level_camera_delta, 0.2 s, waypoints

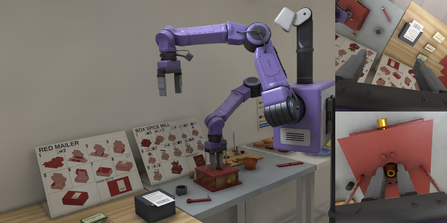R 200 484 1409, 0 100 0, -89 0 -46, 26. L 6 102 1228, 0 100 0, -60 0 -80, 94. Base. Camera 568, -1 15 99, 100 7 0

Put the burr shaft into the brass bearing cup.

R500472503500501500500 L500500500500500500500 B500500500
